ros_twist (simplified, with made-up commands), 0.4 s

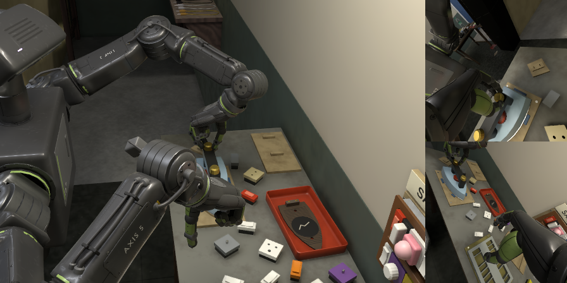R 378 -276 212, 0 0 -100, 82 57 0, 68, tips 15 5 125, 24 88 126, 6 88 126, -10 40 66, -21 39 59. L 437 118 127, 0 -1 -100, 85 -53 0, 15, tips 14 -30 124, 25 -59 125, 7 -61 126, -11 -43 56, -22 -42 51. Base. Camera 271 -856 782, 15 82 -55, 99 -16 3

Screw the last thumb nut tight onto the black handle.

right_twist: {linear: {x: 0.000, y: 0.000, z: 0.000}, angular: {x: 0.00, y: 0.00, z: 0.00}}
right_gripper: {position: 0.068}
right_thumb: {thumb_x: 0.000, thumb_y: 0.000, thumb_z: 0.000}
right_index: {index_x: 0.000, index_y: 0.000, index_z: 0.000}
right_middle: {middle_x: 0.000, middle_y: 0.000, middle_z: 0.000}
right_ring: {ring_x: 0.000, ring_y: 0.000, ring_z: 0.000}
right_little: {little_x: 0.000, little_y: 0.000, little_z: 0.000}
left_twist: {linear: {x: 0.001, y: 0.000, z: 0.023}, angular: {x: 0.01, y: 0.00, z: 0.51}}
left_gripper: {position: 0.017}
left_thumb: {thumb_x: -0.002, thumb_y: 0.043, thumb_z: 0.011}
left_index: {index_x: 0.005, index_y: -0.028, index_z: 0.008}
left_middle: {middle_x: 0.001, middle_y: -0.030, middle_z: 0.011}
left_ring: {ring_x: 0.000, ring_y: 0.000, ring_z: 0.000}
left_little: {little_x: 0.000, little_y: 0.000, little_z: 0.000}
cmd_vel: {linear: {x: 0.000, y: 0.000}, angular: {z: 0.000}}
